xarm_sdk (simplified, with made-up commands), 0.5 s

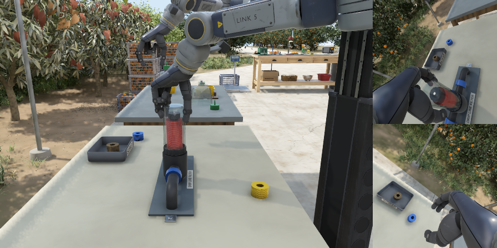R 488 -349 297, -1 0 -100, 94 -35 -1, 50, tips 15 14 124, 24 79 125, 6 80 125, -10 40 66, -21 40 59. L 514 6 187, 0 0 -100, -46 89 0, 63, tips 16 -8 124, 24 -86 125, 6 -86 125, -10 -41 65, -21 -40 58. Base. Camera 717 707 369, -31 -91 -27, -95 32 -1
right.set_servo_cartesian([488.4, -348.6, 296.6, -179.7, 0.1, 69.7])
right.set_gripper_position(443)
right.move_thumb(14.6, 14.3, 123.9)
right.move_index(23.7, 79.1, 125.2)
right.move_middle(6.4, 79.5, 125.4)
right.move_ring(-9.8, 40.0, 65.9)
right.move_little(-21.2, 39.6, 59.1)
left.set_servo_cartesian([513.9, 6.1, 186.8, 179.9, 0.2, -152.4])
left.set_gripper_position(561)
left.move_thumb(15.6, -7.6, 123.9)
left.move_index(24.1, -85.8, 125.4)
left.move_middle(6.4, -86.3, 125.3)
left.move_ring(-9.8, -41.1, 64.8)
left.move_little(-21.3, -39.8, 58.3)
base.move(0.0, 0.0, 0.0)

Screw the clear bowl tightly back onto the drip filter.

right.set_servo_cartesian([488.5, -348.4, 296.6, -179.7, 0.1, 69.7])
right.set_gripper_position(439)
right.move_thumb(14.6, 14.3, 124.0)
right.move_middle(6.4, 79.6, 125.4)
right.move_ring(-9.8, 39.9, 65.8)
right.move_little(-20.9, 39.6, 59.3)
left.set_servo_cartesian([513.6, 5.8, 186.7, 180.1, 0.2, -109.9])
left.set_gripper_position(560)
left.move_thumb(15.5, -7.9, 123.9)
left.move_index(24.0, -85.6, 125.4)
left.move_middle(6.5, -86.1, 125.3)
left.move_ring(-9.9, -40.2, 65.1)
left.move_little(-21.3, -38.8, 59.3)
